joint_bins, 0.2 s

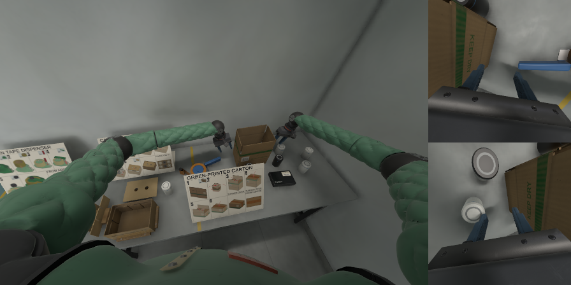R joints 61 45 -78 68 93 -73 3, 877 -385 917, -9 30 -95, -23 92 31, 53. L joints 58 27 -81 89 67 -66 -106, 784 -20 917, 5 -29 -95, -24 92 -30, 65. Torso joints 916. Base. Camera 148 3 1674, 67 6 -74, 9 -100 0

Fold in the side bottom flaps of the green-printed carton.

126 132 128 132 134 134 126 31 125 130 128 132 123 134 127 57 129 128 128 128
